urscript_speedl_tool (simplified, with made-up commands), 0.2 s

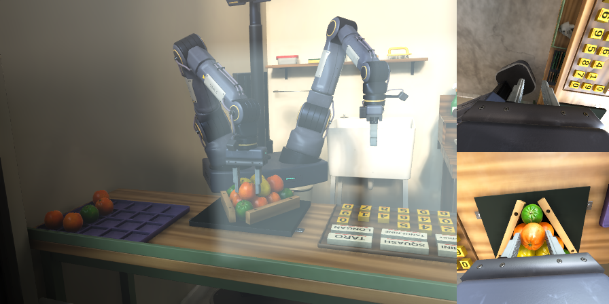R 38 346 1159, 0 100 0, -93 0 37, 51. L 464 261 1348, 0 100 0, -30 0 -95, 36. Base. Camera 443, -1 20 98, 100 5 0

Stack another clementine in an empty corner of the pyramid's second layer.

right: speedl(in_tool([-0.002, 0.001, 0.004, 0.00, 0.00, 0.00]), a=5)
right: rq_move(113)
left: speedl(in_tool([0.000, 0.000, 0.000, 0.00, 0.00, 0.00]), a=5)
left: rq_move(171)
set_base([0.000, 0.000, 0.00])
